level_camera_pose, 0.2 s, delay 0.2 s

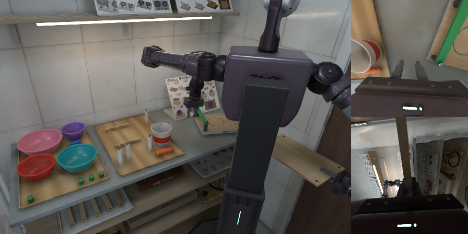R 751 778 896, -51 0 86, 0 100 0, 12. L 113 673 1258, -8 100 3, 94 7 34, 32. Base. Camera 823, 1 48 88, 100 -2 0
R688695474449500586500600500012 L528668565492600503594507534032 B500500500

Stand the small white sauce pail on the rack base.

R688694474449497586499600502000 L505670555491600497592510538032
